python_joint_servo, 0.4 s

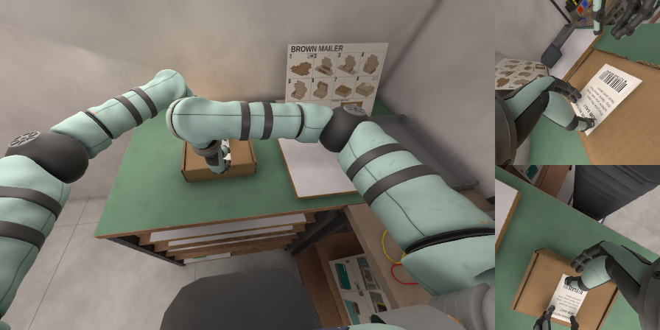R joints 90 24 -66 98 120 -133 -22, 471 -4 125, 71 -32 -62, -60 17 -78, 18, tips 13 24 105, 18 55 105, 3 54 105. L joints 86 32 -66 57 135 -79 -37, 596 27 84, 0 -1 -100, 6 100 -1, 44, tips 13 -11 105, 18 -68 105, 3 -68 105. Torso joints 210. Base. Head -8 44. Camera 159 -11 503, 59 -10 -80, -14 -99 2
right.servo_j([1.578, 0.415, -1.160, 1.713, 2.096, -2.316, -0.383])
right.gripper.move(0.018)
right.move_thumb(0.013, 0.024, 0.105)
right.move_index(0.018, 0.055, 0.105)
right.move_middle(0.003, 0.054, 0.105)
left.servo_j([1.500, 0.566, -1.153, 0.990, 2.355, -1.381, -0.653])
left.gripper.move(0.044)
left.move_thumb(0.013, -0.011, 0.105)
left.move_index(0.018, -0.068, 0.105)
left.move_middle(0.003, -0.068, 0.105)
torso.move(0.210)
base.move(0.000, 0.000, 0.000)
head.move(-0.138, 0.766)

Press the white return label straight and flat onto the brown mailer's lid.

right.servo_j([1.626, 0.537, -1.178, 1.902, 2.215, -2.314, -0.277])
right.gripper.move(0.022)
right.move_thumb(0.013, 0.021, 0.105)
right.move_index(0.018, 0.057, 0.105)
right.move_middle(0.003, 0.057, 0.105)
left.servo_j([1.490, 0.659, -1.185, 1.192, 2.332, -1.300, -0.578])
left.gripper.move(0.043)
left.move_thumb(0.013, -0.012, 0.105)
left.move_middle(0.003, -0.067, 0.105)
head.move(-0.136, 0.767)
